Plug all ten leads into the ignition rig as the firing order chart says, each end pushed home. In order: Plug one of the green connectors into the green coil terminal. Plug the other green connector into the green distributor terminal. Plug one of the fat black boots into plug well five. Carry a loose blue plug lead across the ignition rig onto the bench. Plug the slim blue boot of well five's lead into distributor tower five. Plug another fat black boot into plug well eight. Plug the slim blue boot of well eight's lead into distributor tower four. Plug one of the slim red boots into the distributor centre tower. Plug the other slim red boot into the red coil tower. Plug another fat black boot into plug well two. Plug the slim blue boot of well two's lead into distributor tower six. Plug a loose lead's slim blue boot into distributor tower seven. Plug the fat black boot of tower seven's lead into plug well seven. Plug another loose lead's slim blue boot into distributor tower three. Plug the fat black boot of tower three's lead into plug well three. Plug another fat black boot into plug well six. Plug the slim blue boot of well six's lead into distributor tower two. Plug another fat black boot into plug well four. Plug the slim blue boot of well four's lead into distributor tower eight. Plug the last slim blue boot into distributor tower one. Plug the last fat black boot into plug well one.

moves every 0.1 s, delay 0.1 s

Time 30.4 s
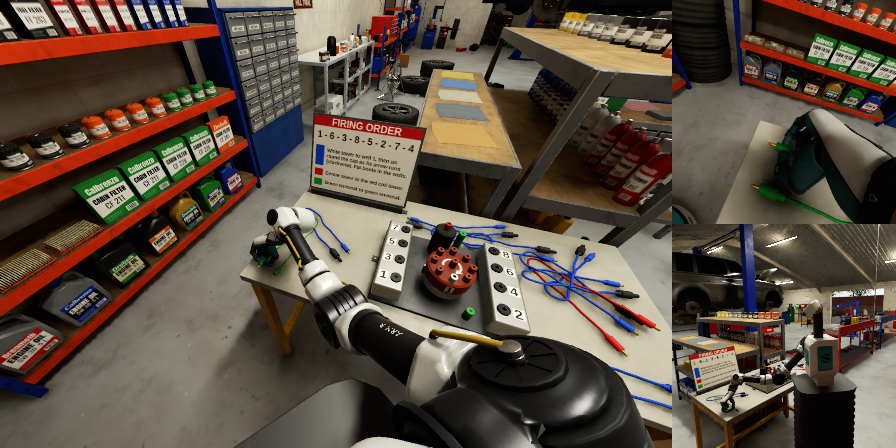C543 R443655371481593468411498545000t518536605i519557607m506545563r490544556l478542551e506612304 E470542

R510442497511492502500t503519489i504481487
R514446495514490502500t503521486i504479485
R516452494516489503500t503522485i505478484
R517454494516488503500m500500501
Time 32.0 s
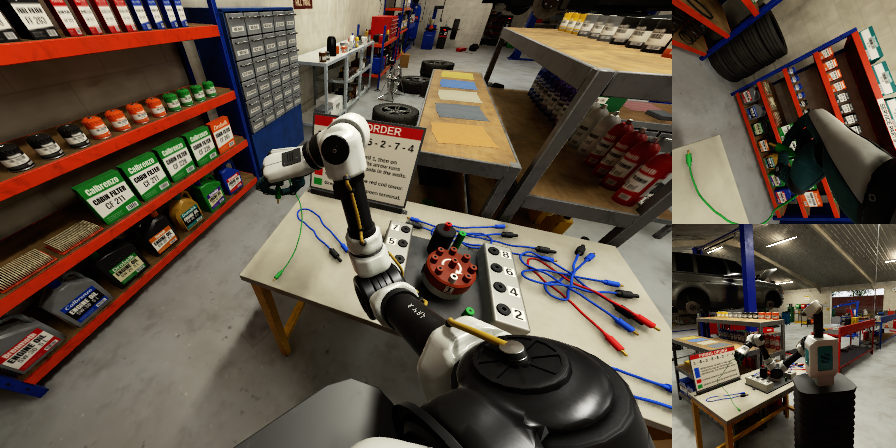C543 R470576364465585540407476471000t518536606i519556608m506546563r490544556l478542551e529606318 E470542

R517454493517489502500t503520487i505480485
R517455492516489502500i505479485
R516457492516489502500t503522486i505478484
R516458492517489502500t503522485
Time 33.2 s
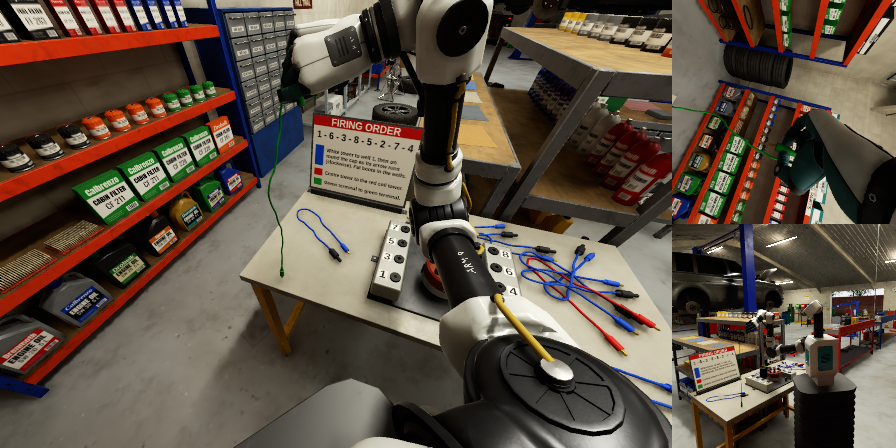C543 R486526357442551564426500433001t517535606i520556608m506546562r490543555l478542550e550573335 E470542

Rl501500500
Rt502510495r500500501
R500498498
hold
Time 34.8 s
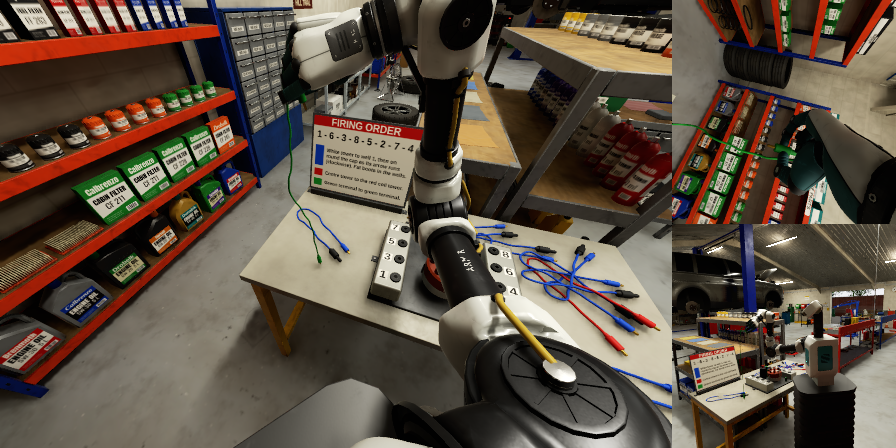C543 R486526357443551564426500433001t517535606i522556608m506546563r490543556l478542551e550573334 E470542

hold
Rt504511494
hold
hold
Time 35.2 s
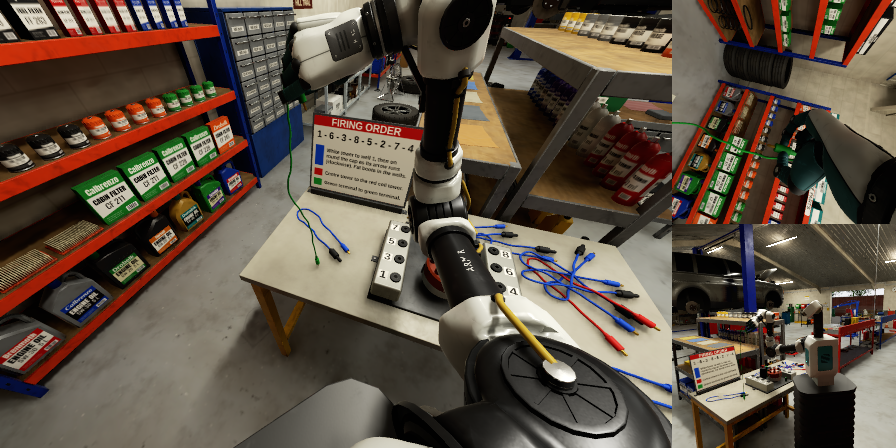C543 R486526357443551564426500433001t519535606i522556608m506546563r490543556l478542551e550573334 E470542

hold
hold
hold
hold
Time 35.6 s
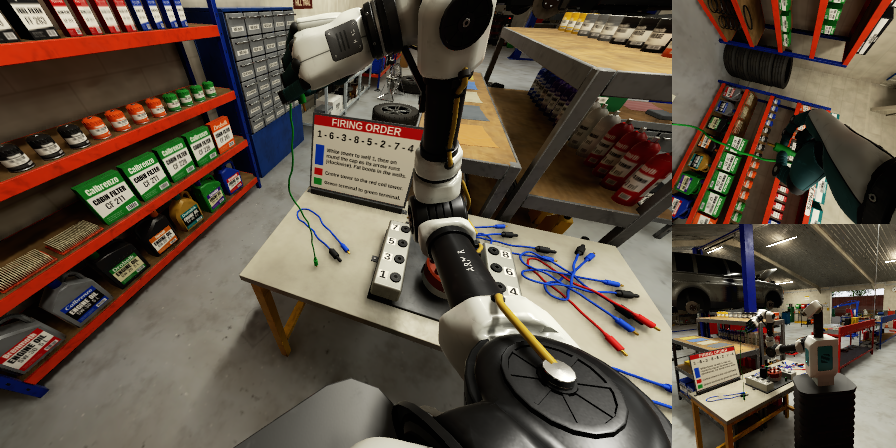C543 R486526357443551564426500433001t519534606i522556608m506546563r490543556l478542551e550573334 E470542

hold
hold
hold
hold
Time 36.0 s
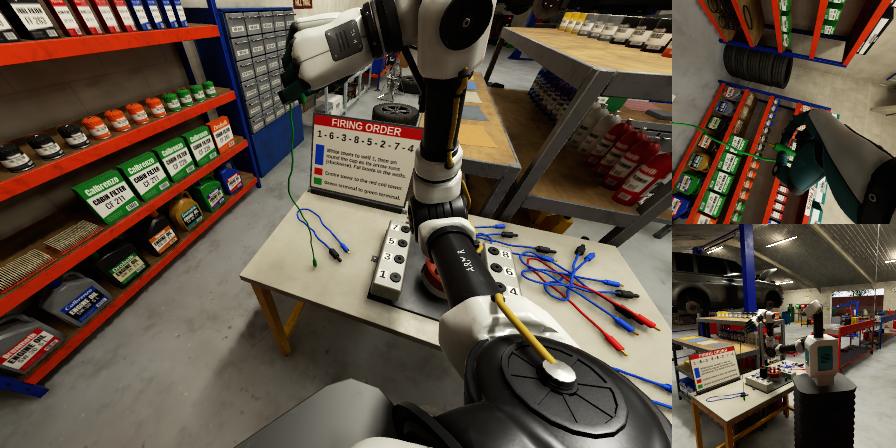C543 R486526357443551564426500433001t519534606i522556608m506546563r490543556l478542551e550573334 E470542

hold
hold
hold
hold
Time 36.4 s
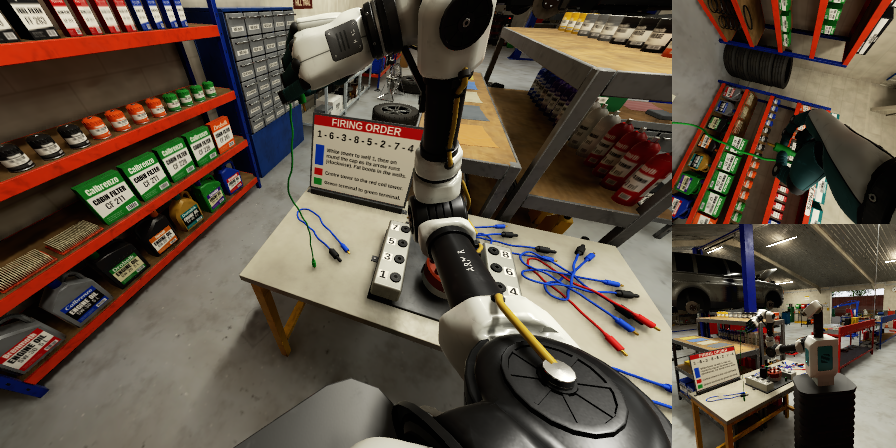C543 R486526357443551564426500433001t519534606i522556608m506546563r490543556l478542551e550573334 E470542

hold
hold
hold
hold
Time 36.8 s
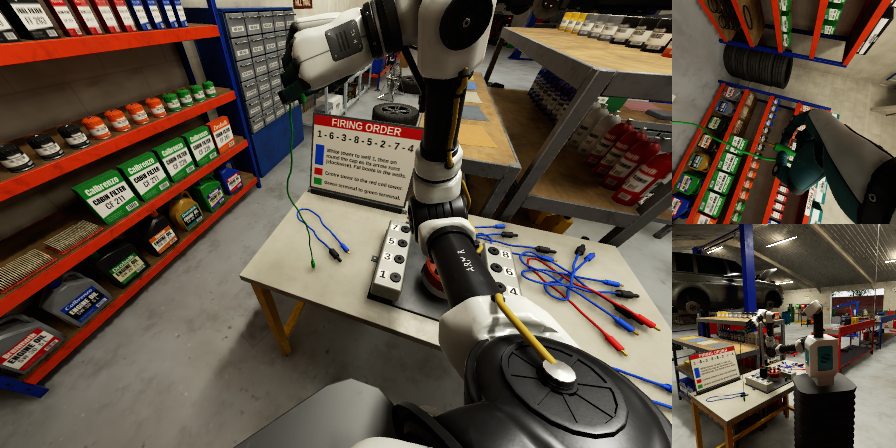C543 R486526357443551564426500433001t519534606i522556608m506546563r490543556l478542551e550573334 E470542

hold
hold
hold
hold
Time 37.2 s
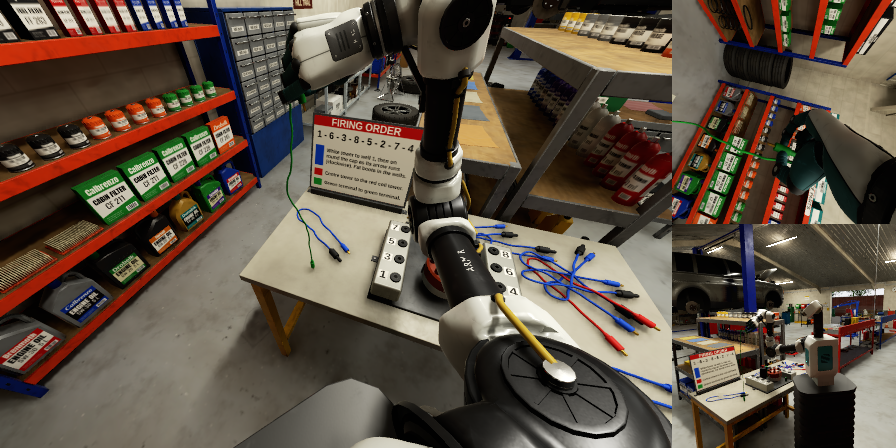C543 R486526357443551564426500433001t519534606i522556608m506546563r490543556l478542551e550573334 E470542

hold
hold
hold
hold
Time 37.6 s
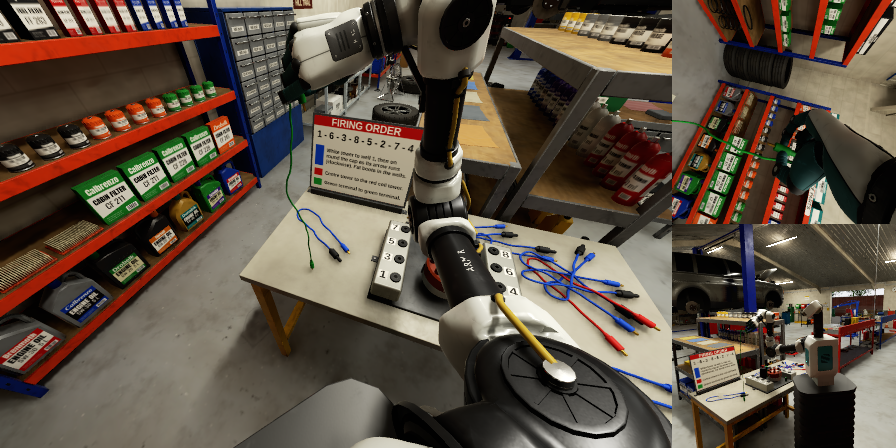C543 R486526357443551564426500433001t519534606i522556608m506546563r490543556l478542551e550573334 E470542

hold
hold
Rt503511495i499489493
hold
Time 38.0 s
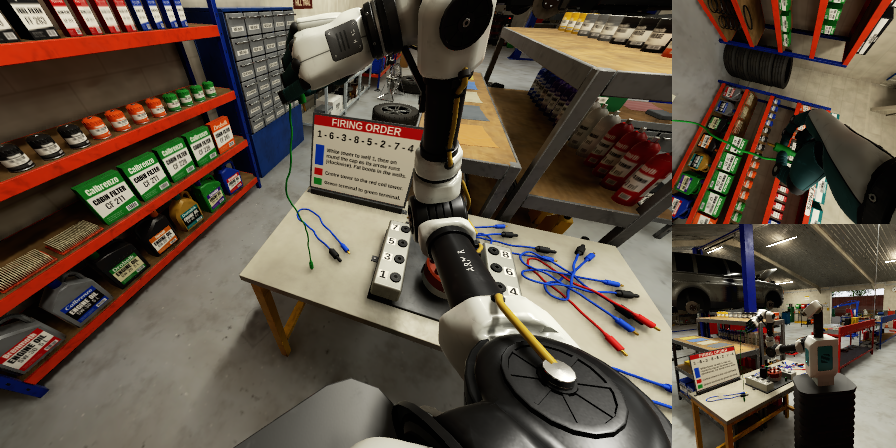C543 R486526357443551564426500433001t520534606i522556608m506546563r490543556l478542551e550573334 E470542

hold
hold
hold
hold
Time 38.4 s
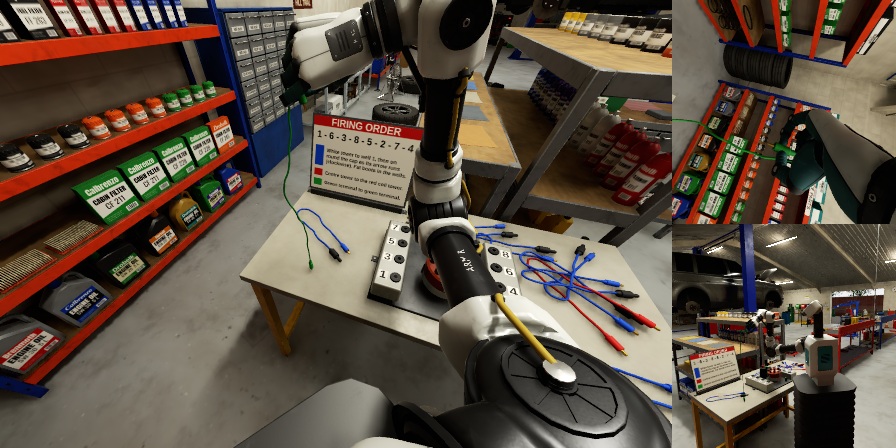C543 R486526357443551564426500433001t520534606i523556608m506546563r490543556l478542551e550573334 E470542

R499510501
R499524504
R499539507500501501500
R499548508
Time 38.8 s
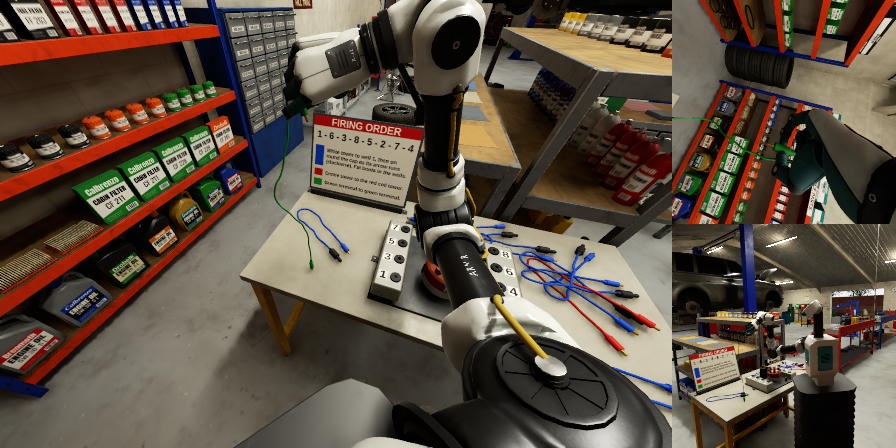C543 R486535360443551564425499434001t520534606i523556608m506546563r490543556l478542551e557580331 E470542

R500554509
R501554510
R504548518
R508539528500499501500
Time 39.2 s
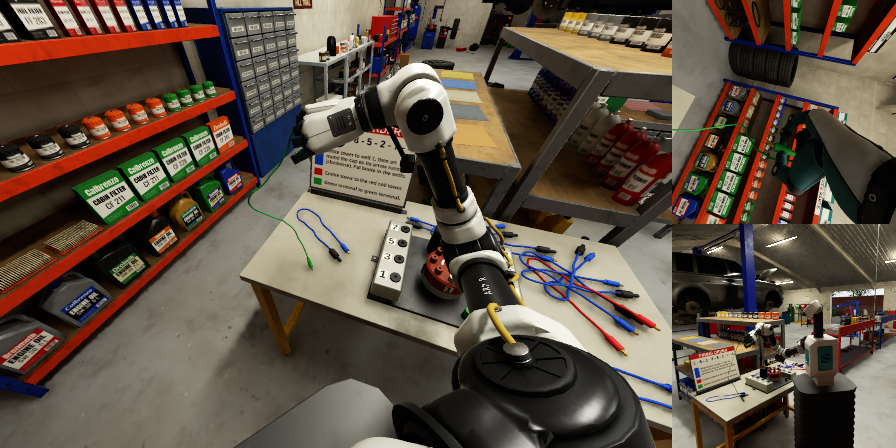C543 R486557365443551564425499434001t520534606i523556608m506546563r490543556l478542551e571590321 E470542

R515533535500498501500
R521532536501497501500
R526534532502497502500
R528537526502498502500
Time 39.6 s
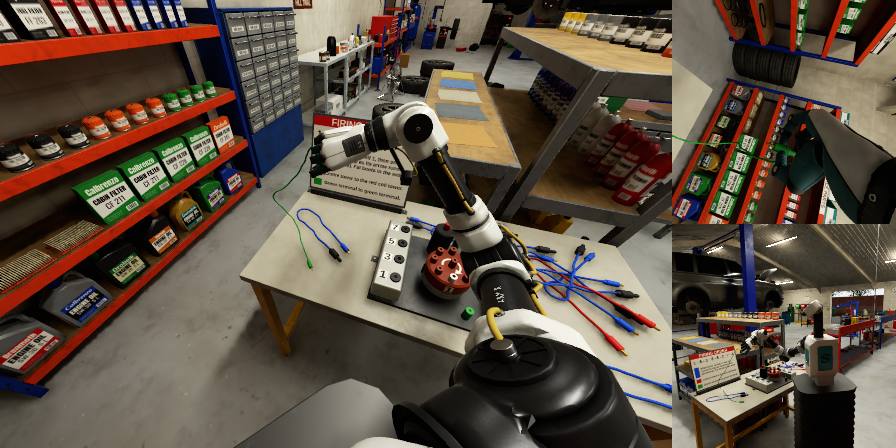C543 R495571379439549563427498431001t520534606i523556608m506546563r490543556l478542551e581589315 E470542

R529538526503499502500
R528537529503499502500
R527536531503498502500
R526536530502498502500
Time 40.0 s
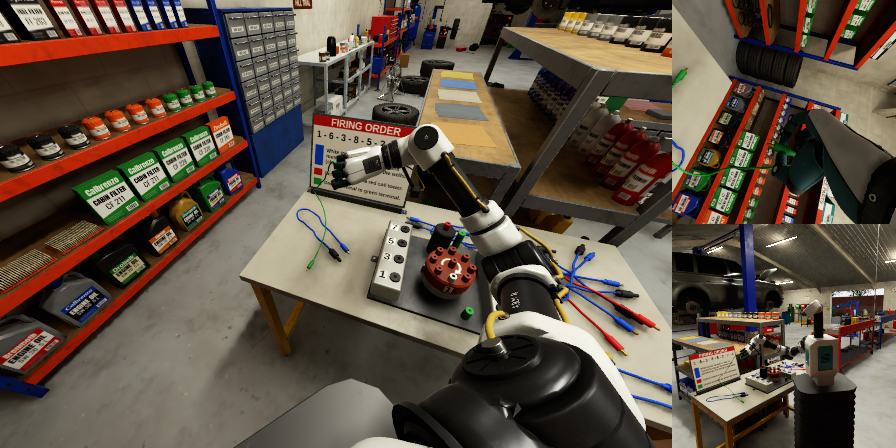C543 R506587391436545563429498430001t520534606i523556608m506546563r490543556l478542551e585589312 E470542

R522529522502499501500
R516520514502500501500i498488492
R509509505t503514493i499486490
Rt503511494i499489492
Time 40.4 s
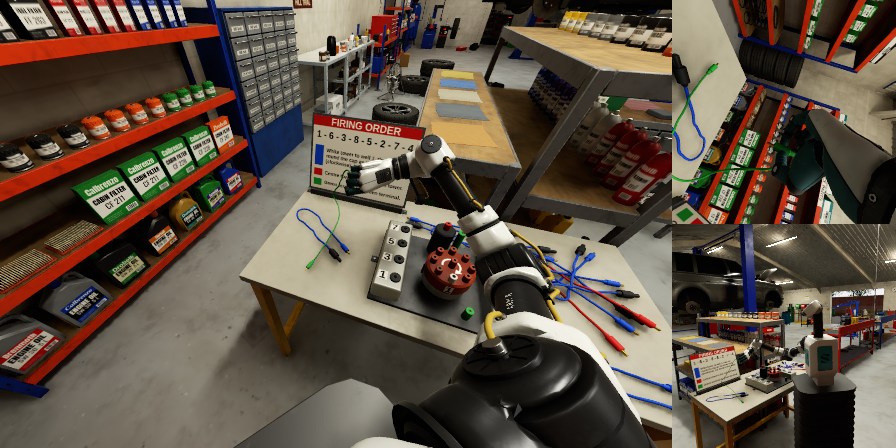C543 R514597398435542563430498429001t521534606i519556608m506546563r490543556l478542551e583590312 E470542

Ri502491495
Ri502491495
R499498499t500511495
Ri501490493
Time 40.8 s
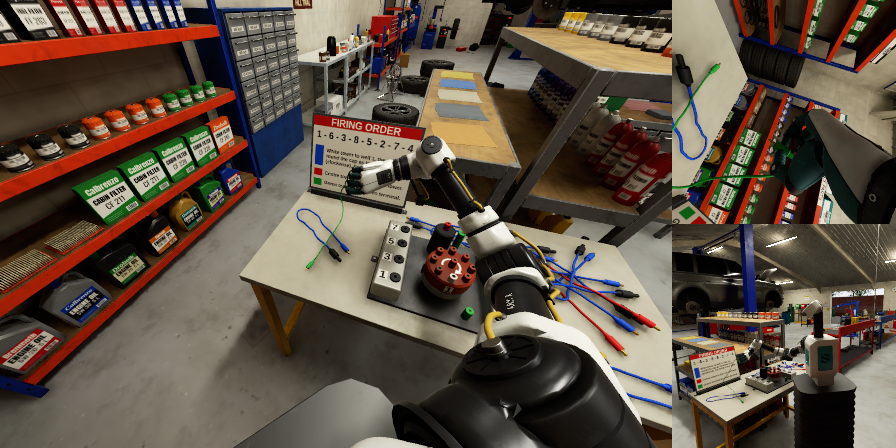C543 R514597398435542564430499429001t523535606i520556608m506546563r490543556l478542551e584590312 E470542

hold
hold
Rt499510495i499489492
hold
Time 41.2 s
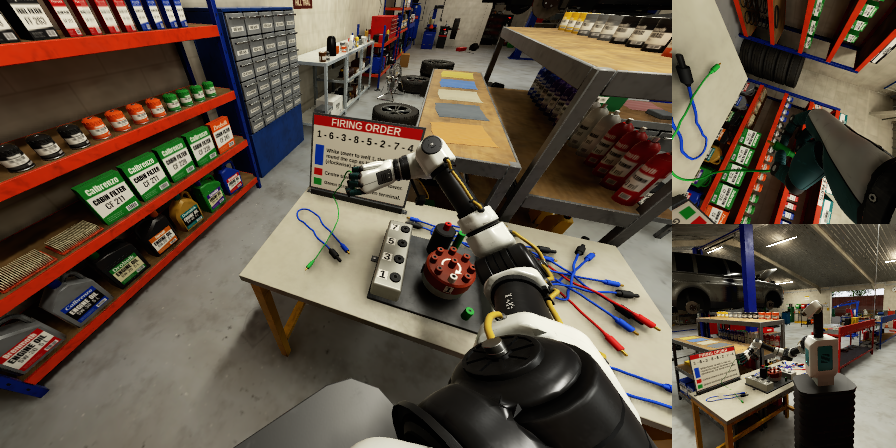C543 R514597398435542564430499429001t522535606i523556608m506546563r490543556l478542551e584590312 E470542

B498498498
Rt502511495i497488492 B493493493
B486487487
B480482481
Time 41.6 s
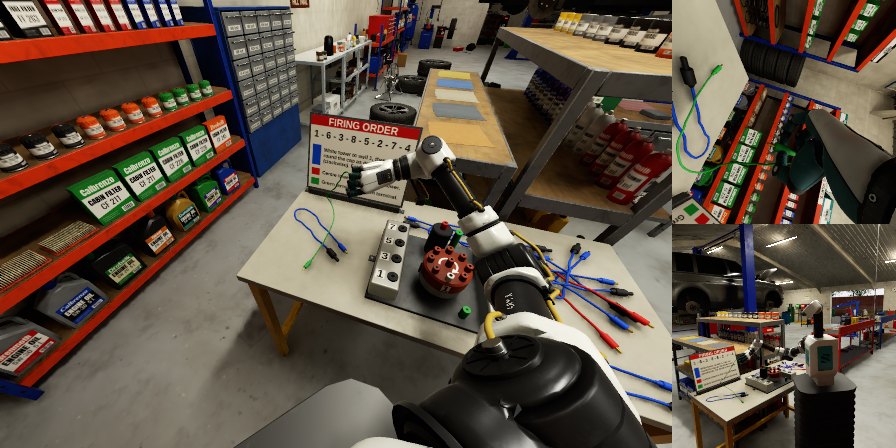C544 R515597398435542563430499429001t521534606i519556607m506546563r490543556l478542551e586590311 E470542

Ri501490494 B475478477
B472475474
B470473472
B470474472
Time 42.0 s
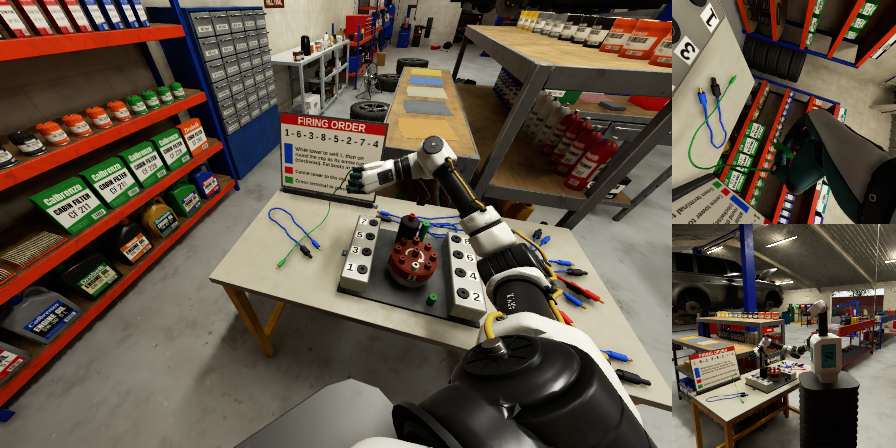C543 R514597398435542564430499429001t522534606i519556607m506546563r490543556l478542551e584590312 E470542

B472475473
B476478477
Rt499511495 B480482481
B486487487
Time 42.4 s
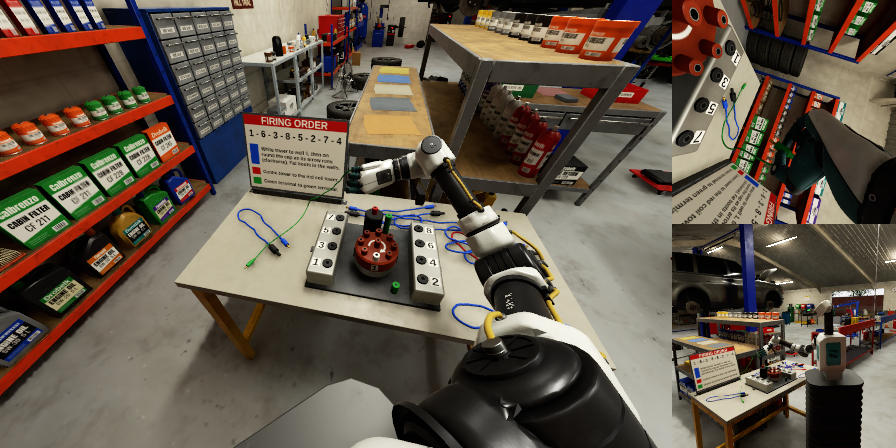C543 R513597398435542564430498429001t522534606i519556607m506546563r490543556l478542551e582590313 E470542

B493493493
hold
hold
hold
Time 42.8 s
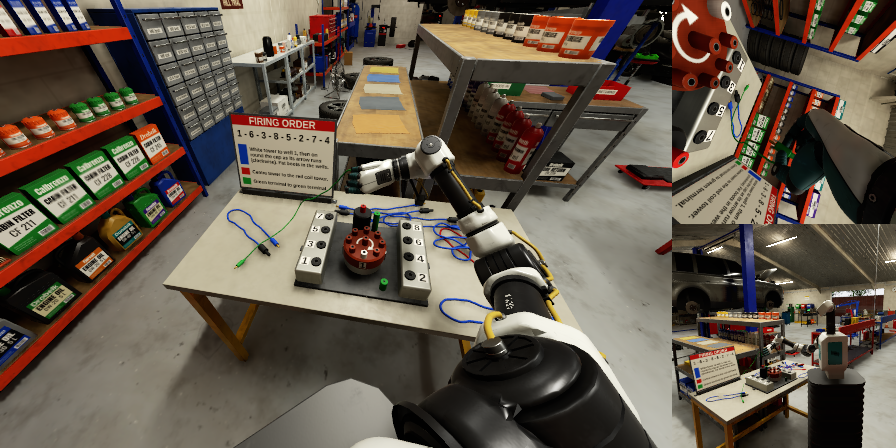C543 R513597398435542563430499429001t521535606i519556608m506546563r490543556l478542551e583590312 E470542

hold
hold
hold
hold
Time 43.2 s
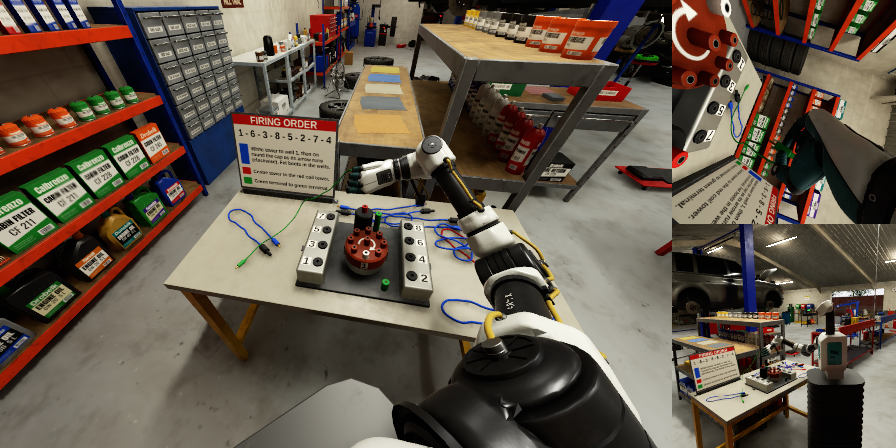C543 R514597398435542564430498429001t521535606i519556608m506546563r490543556l478542551e583590312 E470542

hold
hold
R501499499
R509503501501499501500
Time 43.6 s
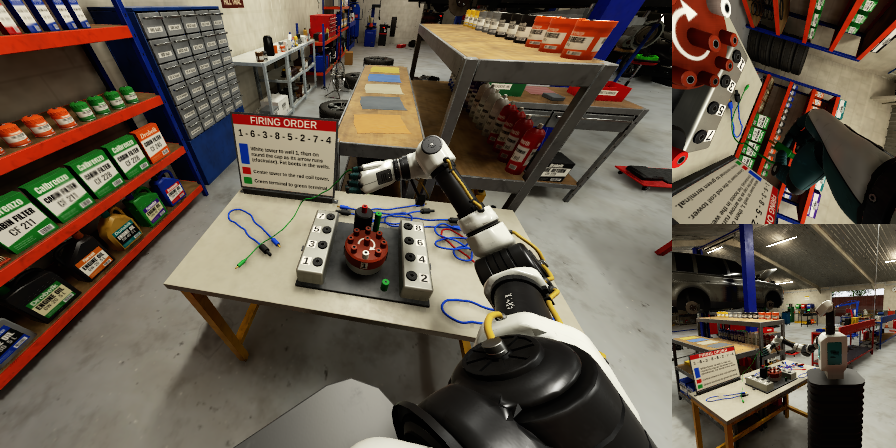C543 R514597398435542564430499429001t521535606i519556608m506546563r490543556l478542551e584590312 E470542

R518508504
R529515507501498502500
R536521508502497503500t499510495
R539525508503497504500
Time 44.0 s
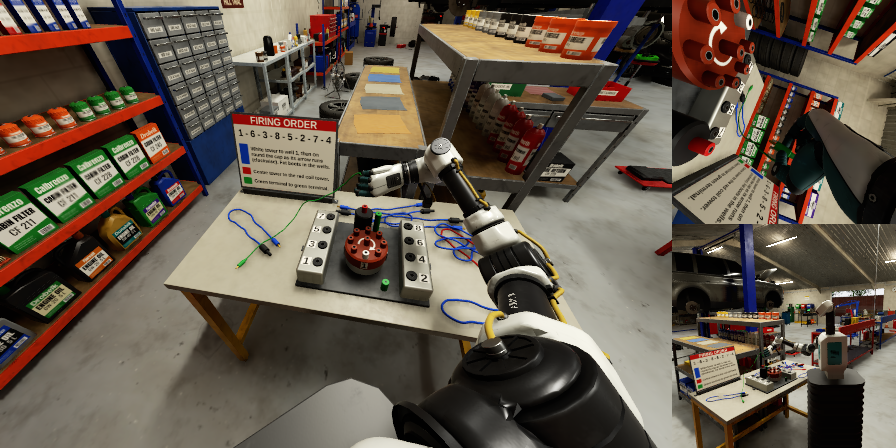C543 R525603401432539562432498427001t520535606i519556608m506546563r490543556l478542551e585589312 E470542

R537527507503498504500
R532528506502498503500
R526529504502498502500t500512494i502489493
R512526502t501514492i503487491
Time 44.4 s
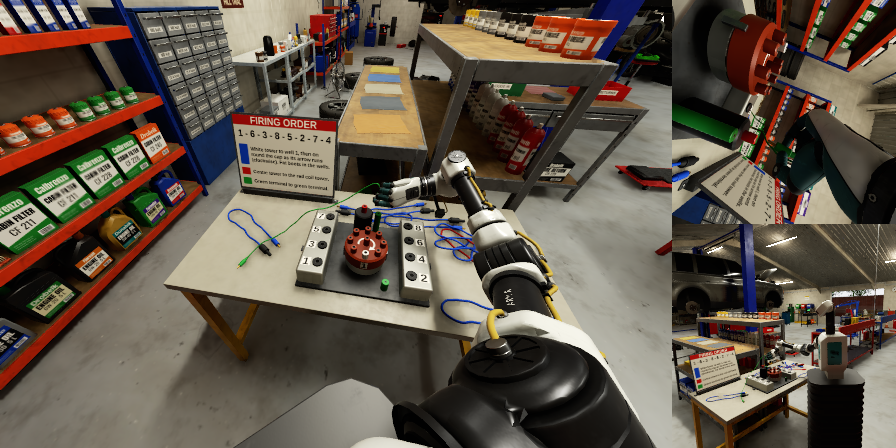C543 R538615404428533561434497425001t519535606i520556608m506546563r490543556l478542551e581588315 E470542

R499521501t501513493
R495511500t502514493i500486491
Rt501510495i501490494m500500499
Rt501510495
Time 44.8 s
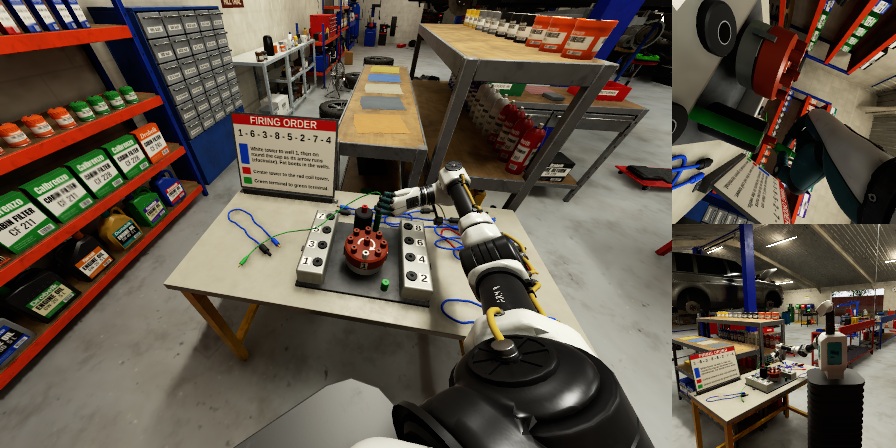C543 R538621405428533561434497425001t518535606i519556607m506546563r490543556l478542551e577590317 E470542

hold
R500498497500500500500
hold
R500499497502500500500
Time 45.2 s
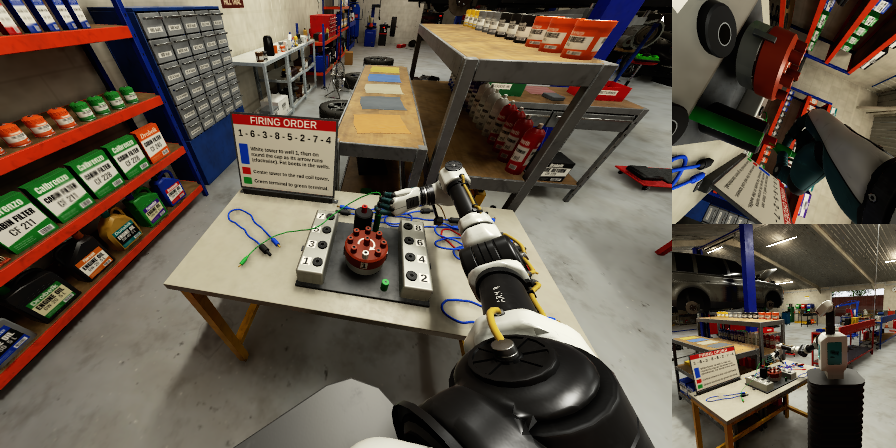C543 R538621404428533561434497425001t518535606i519556607m506546562r490543556l478542551e577590317 E470542

R500500497507500499500
R500503496508500499500
R500505496
R500506497
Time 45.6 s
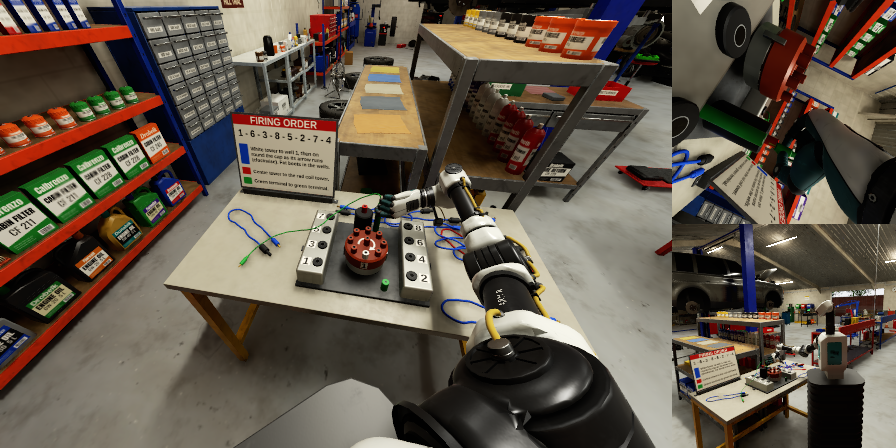C543 R539623404428529564434504425001t518535606i519556607m506546562r490543556l478542551e579591315 E470542

R499505498
R499503499
R500503498t501512494i502489493m500500501
R500502498t502514493i503486492
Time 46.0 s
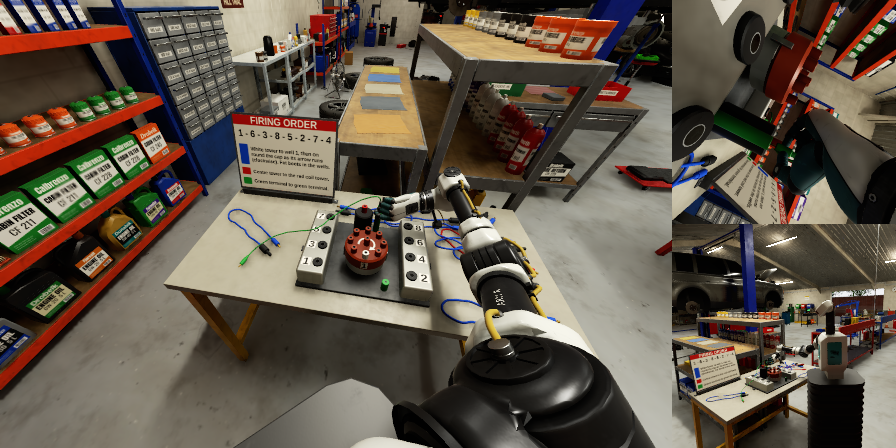C543 R539625404428528564435504424001t518535606i520556608m506546562r490543556l478542551e578591316 E470542

Rt502516491i502484489
Rt502518489i501481486
Rt504520487i504480485
Rt504522485i505478483
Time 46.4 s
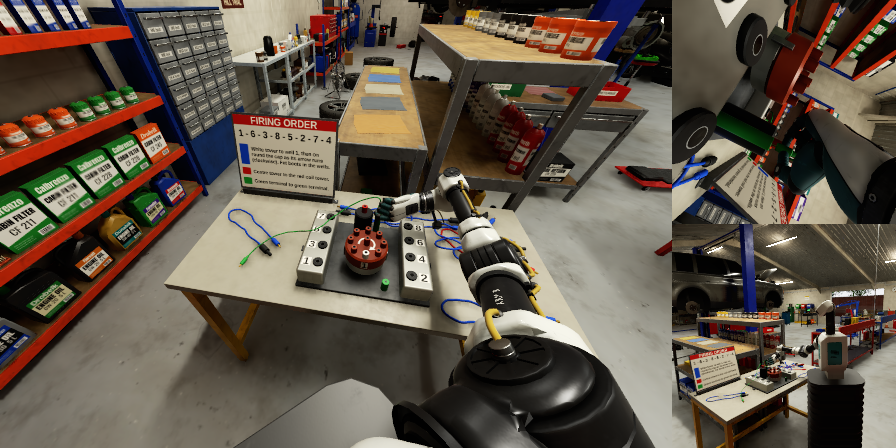C543 R539625404428528564435504425000t517535606i519556608m506546563r490543556l478542551e577591316 E470542

Rt504522486
hold
hold
R499500498497502496500
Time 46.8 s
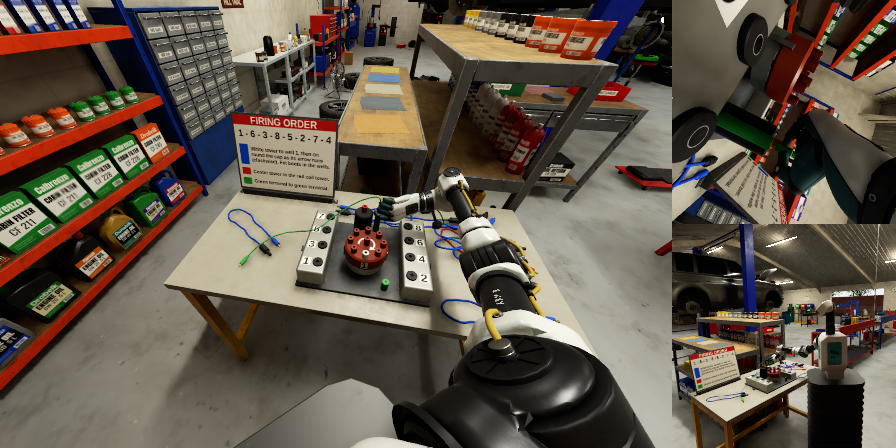C543 R539625404428529564435504425000t518536606i519556608m506546563r490543556l478542551e577591316 E470542

R499500498493503492500
R499501498491504489500
R500501498491504490500
R502504498492505494500
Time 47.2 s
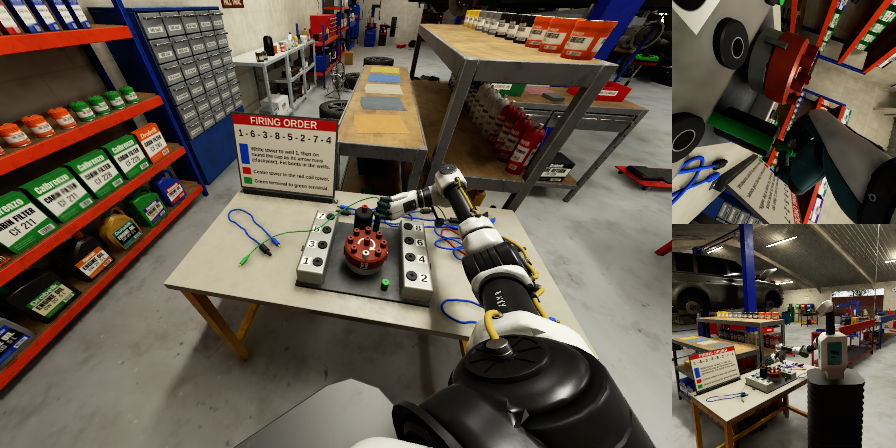C543 R539626404436543563432504427000t517536606i519556608m506546563r490543556l478542551e579592315 E470542

R503508498494506499500
R504512498496508501500
R504515498497509502500
R503517498498510501500
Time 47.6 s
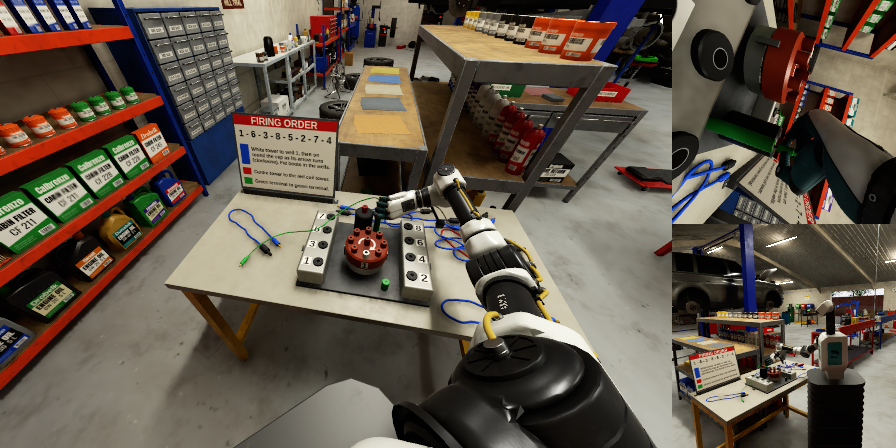C543 R540628405441546567425500434000t515536606i518557608m506546563r490543556l478542551e582593313 E470542

R503516499499511500500
R502514499499512499500
R502512499499511499500
R502508499499507499500
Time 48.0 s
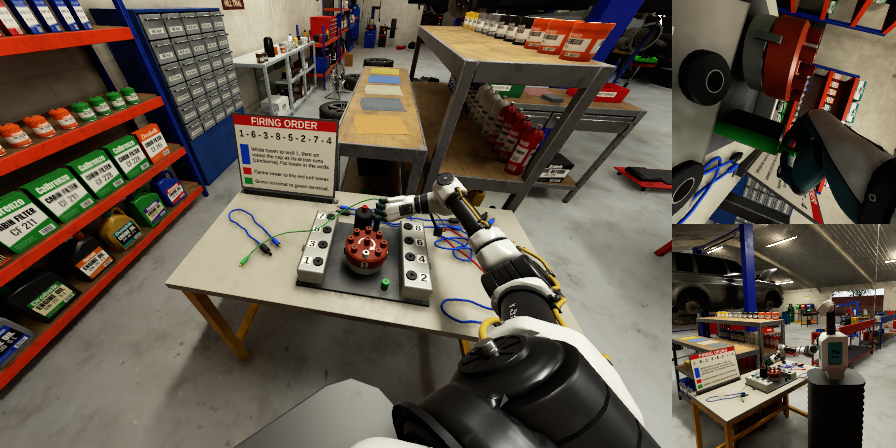C543 R540629406451546574416499446000t514536605i518557608m506546563r490543556l478542551e588593308 E470542

R501504499500503498500
R500501499501501497500
R499497498502501496500
hold
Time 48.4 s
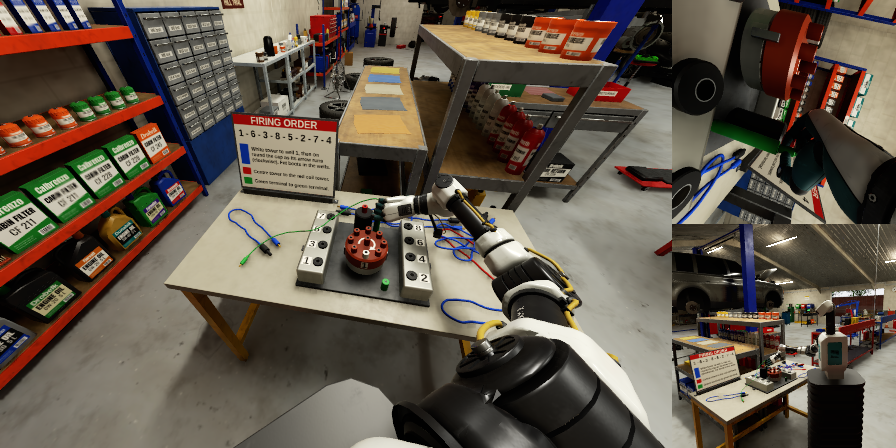C543 R540629405455547576415502448000t515536606i518557608m506546563r490543556l478542551e591592305 E470542

Rt505522485
hold
hold
R500496498
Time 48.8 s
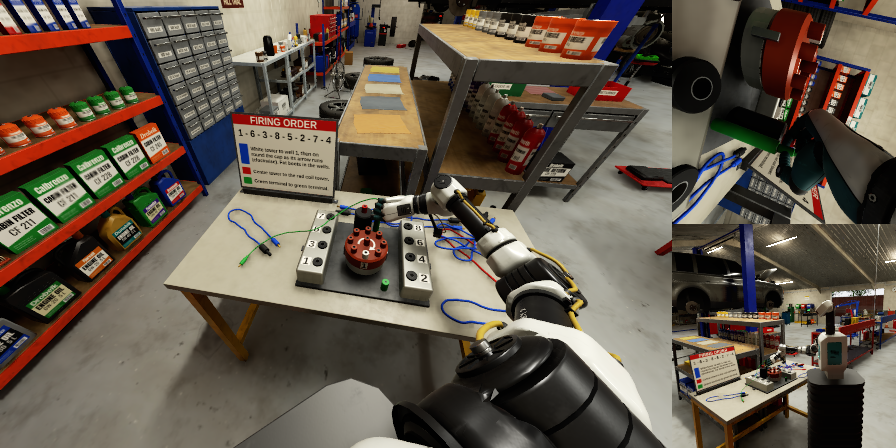C543 R539629405455547576414503448000t515536606i518557608m506546563r490543556l478542551e591592304 E470542

R500495498500500500500t504517490i504482488
R500496498t501506497i501493497
R500498498t500499500i500501500
Rt500496501i500503500
